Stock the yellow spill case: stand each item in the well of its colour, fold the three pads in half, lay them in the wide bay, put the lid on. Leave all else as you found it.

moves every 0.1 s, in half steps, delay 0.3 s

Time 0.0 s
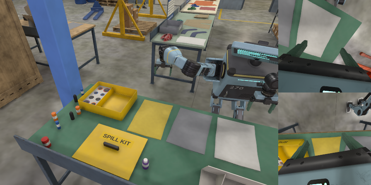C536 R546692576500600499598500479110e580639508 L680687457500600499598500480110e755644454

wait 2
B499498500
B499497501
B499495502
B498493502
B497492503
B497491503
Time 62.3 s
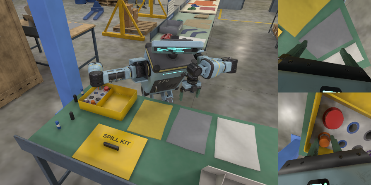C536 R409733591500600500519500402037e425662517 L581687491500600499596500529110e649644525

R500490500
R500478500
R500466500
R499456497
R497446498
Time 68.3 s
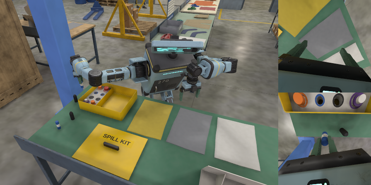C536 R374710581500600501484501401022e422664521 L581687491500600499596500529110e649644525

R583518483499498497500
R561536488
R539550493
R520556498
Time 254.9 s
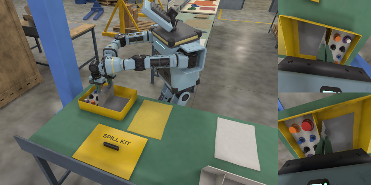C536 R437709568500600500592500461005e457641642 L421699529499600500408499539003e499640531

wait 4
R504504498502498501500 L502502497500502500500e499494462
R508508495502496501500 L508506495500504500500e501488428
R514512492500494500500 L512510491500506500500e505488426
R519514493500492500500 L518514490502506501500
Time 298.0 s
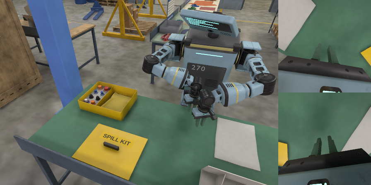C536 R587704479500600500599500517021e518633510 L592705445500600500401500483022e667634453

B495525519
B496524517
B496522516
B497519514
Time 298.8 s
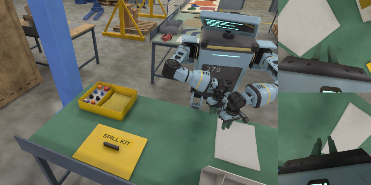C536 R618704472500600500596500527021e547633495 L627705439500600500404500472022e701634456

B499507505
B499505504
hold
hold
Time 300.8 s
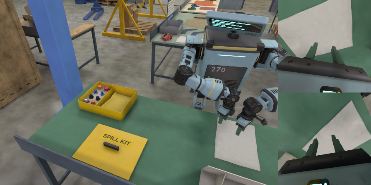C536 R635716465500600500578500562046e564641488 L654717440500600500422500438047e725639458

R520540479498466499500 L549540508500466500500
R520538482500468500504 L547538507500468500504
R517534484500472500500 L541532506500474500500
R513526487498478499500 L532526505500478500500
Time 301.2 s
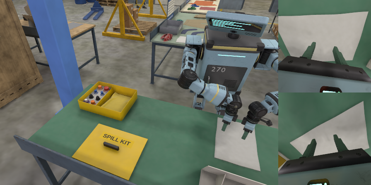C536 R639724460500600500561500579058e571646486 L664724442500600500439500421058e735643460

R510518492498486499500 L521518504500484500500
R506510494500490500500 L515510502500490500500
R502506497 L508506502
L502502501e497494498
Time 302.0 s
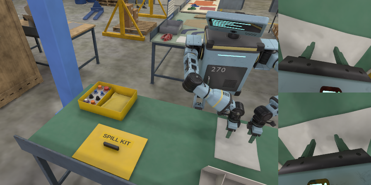C536 R644734455500600500536500593062e579651485 L676734444500600500464500407063e743647463

R500524500 L496524495
R500528500 L496530495
R499528502 L496530495
R499524502 L495524497
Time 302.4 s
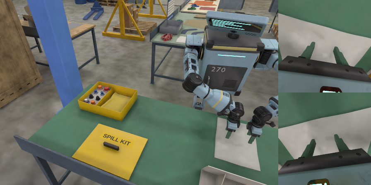C536 R644735455500600500536500593062e579652485 L676735444500600500464499407063e742648462

R500522500 L498522499
R500520500 L501520498
R500518500 L501518498
R500514500 L500516500
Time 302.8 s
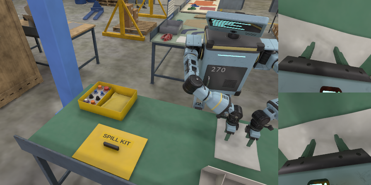C536 R644742456500600500536500593062e580656486 L675742443500600500464500407063e740651462

hold
hold
R498508499500500500496 L499508502503500499496
hold
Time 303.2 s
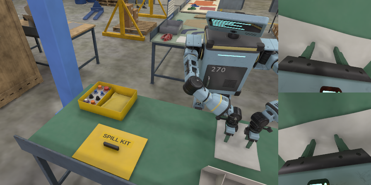C536 R644745456500600500536500593062e581658487 L675745443500600499464499407063e739653463

R500506500 L499506502500500500500
hold
R500506500500500500493 L499506502500500500493
hold
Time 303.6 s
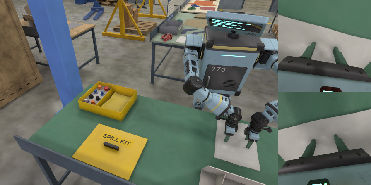C536 R644745456500600500536500593060e581658487 L675746443500600500464500407060e738654463

R500506500502500501493 L500506500502500501493
hold
R500506500500500500493 L500506500500500500493
hold
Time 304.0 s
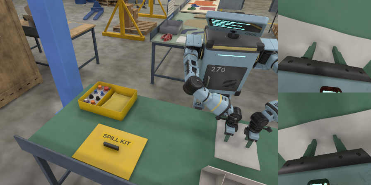C536 R644745456500600499536501593054e581658487 L675745443500600499464499407054e739654462

R499506502501500498493 L502506501500500500494
Re501496498
R497506501502500501493 L502506501502500501493
hold
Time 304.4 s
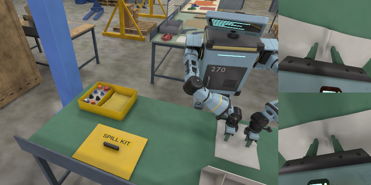C536 R644745456500600499536501593043e581658487 L675745443500600499464499407043e739654462

hold
R499506502500500500493 L502506501501500498493
hold
hold
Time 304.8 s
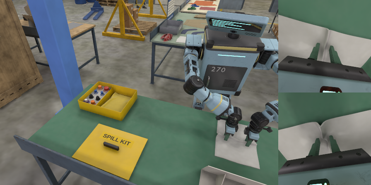C536 R644745456500600500536500593032e581657486 L675745443499600500464499407033e739654463

R499506502500500500494 L502506501500500500493
hold
R498506499
R498508499502500501493 L502506501501500498493
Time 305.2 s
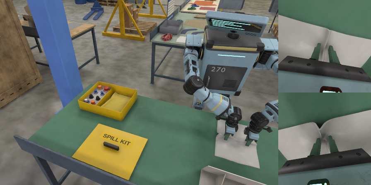C536 R644745456500600500536500593026e581657486 L675745443500600500464500407027e739654463

hold
hold
R498506499500500500493 L500506500502500501494
hold
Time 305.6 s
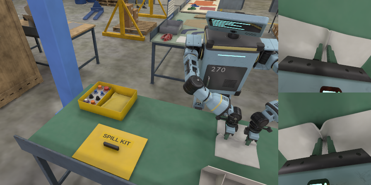C536 R644745456500600500536500593016e581657486 L675745443500600499464500407015e739654463

R498506496500502500496 L502506501500500500496
hold
R498508496500500500497 L502506501501500498497
hold
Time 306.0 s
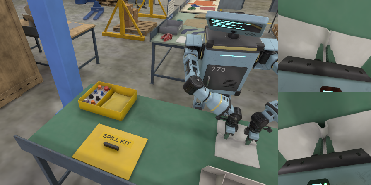C536 R645745456500600500536500593011e581657486 L675745443500600500464500407010e739654463

R497506498499500502497
hold
hold
hold
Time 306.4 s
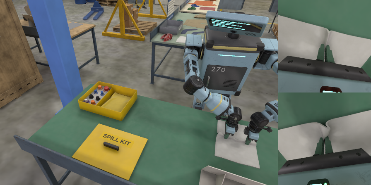C536 R645745456500600501536499593006e581657486 L675745443500600499464500407005e739654462

R497500498 L500500500
R497492498 L500492500
R497480498 L501480498
R498470499 L503470499
R500466500 L502466501
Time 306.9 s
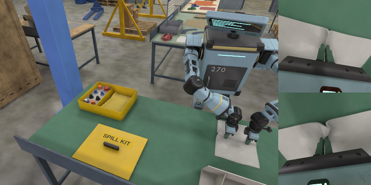C536 R644745456500600500536500593004e581657486 L675745443500600500464500407005e739654462

R500464500 L502464501e508474498
R499462502 L503462499e508472498
R499462502 L502464501
R499468502 L500468500
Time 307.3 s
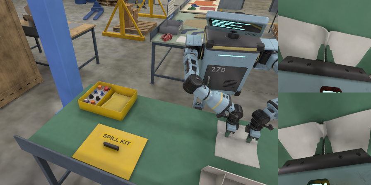C536 R644739455500600500536501593004e580654486 L675739443500600500464500407005e740651462

R498472499 L500470500
R500476500 L500476500
R500484500 L503484499
hold
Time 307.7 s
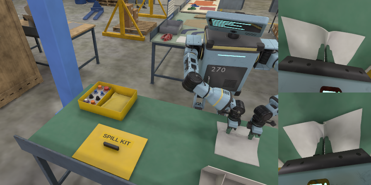C536 R644731456500600500536500593004e578649485 L675731443500600500464500407005e742645462

L500498500
L500502500500500500500
R499500502
hold
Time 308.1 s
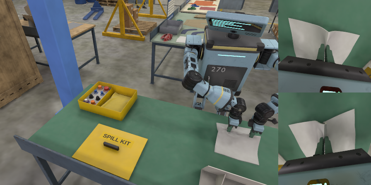C536 R644727456500600500536500593004e577647485 L675727443500600500464500407005e743643462

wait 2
R500494500500502500500 L500492500
R500486500 L500484500
R501476503500502500500 L503476499500502500500
R502470504e497476498 L503470499500504500500
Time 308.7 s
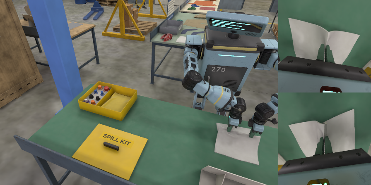C536 R644727456500600500536500593004e577647485 L675728443500600500464500407005e743644462

R502460504500504500500 L501460498500504500500
R502454504502506501500 L501454498501504498500
R502450504502506501500 L503450499501506498500
R502448504500506500500 L501448498500506500500
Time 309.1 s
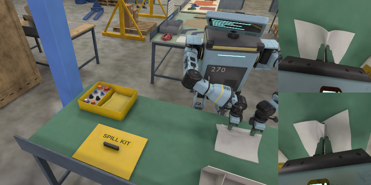C536 R644722456500600499537501593004e576644485 L675723443500600500462499407005e744641462

R503446507500506500500 L501446498500506500500e506466501
R503446507502506501500 L502446501501506498500
R505446508502506501500 L503446502501506498500
R506448509501506498500e499466502 L503448502500506500500
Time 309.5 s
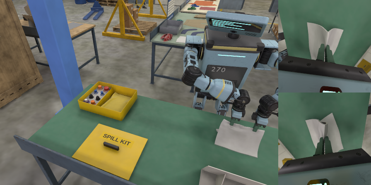C536 R645713457500600499541500591004e575638484 L675713442500600500459500409005e746636463

R506454513500510500500 L501454503500510500500
R508460517500514500500 L499460502500514500500
R510466518502518501500 L499468502501518498500
R510466518502520501500 L498468499500520500500
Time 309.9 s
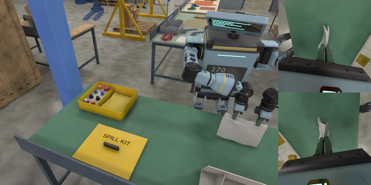C536 R646701458500600500544500590004e574631484 L675701443500600500456500410005e748629463

R510468518500520500500 L498468499500520500500
R512468519500518500500 L499468502500518500500
R511470521500518500500 L498468503500518500500
R511470521500520500500 L498470503500520500500
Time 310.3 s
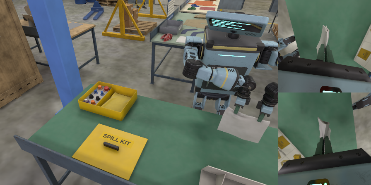C536 R648691462500600500556500583004e575627485 L675692443500600500444500417004e748626464

R513470522503520499500 L498472503500520500500
R514470520502520501500 L497470505500520500500
R514470520500520500500 L497470505500520500500
R514470520500518500500e510474503 L497470505500520500500
